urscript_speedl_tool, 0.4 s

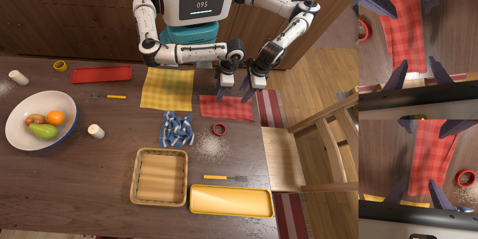R 201 676 464, 0 100 0, -6 0 -100, 60. L 325 677 456, 0 100 0, 6 0 100, 60. Base. Camera 754, 2 90 43, 100 -2 0

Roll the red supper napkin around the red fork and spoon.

speedl(in_tool([0.001, -0.003, 0.006, 0.00, 0.00, 0.00]), a=5) # right
rq_move(136) # right
speedl(in_tool([-0.001, 0.003, 0.007, 0.00, 0.00, 0.00]), a=5) # left
rq_move(135) # left
set_base([0.000, 0.000, 0.000])
